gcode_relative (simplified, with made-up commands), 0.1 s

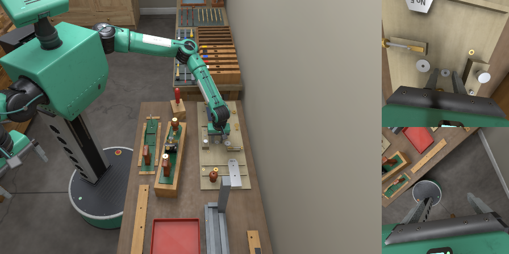R 376 -439 523, 0 0 -100, 0 -100 0, 110. L 672 263 24, -1 -1 -100, -89 -46 1, 35. Base. Camera 931 -551 1116, -30 58 -76, 90 45 -1

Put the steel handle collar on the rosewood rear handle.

T2 G91 G1 X0.9 Y-0.3 Z0.2 A0.0 B0.0 C0.0 S13.6
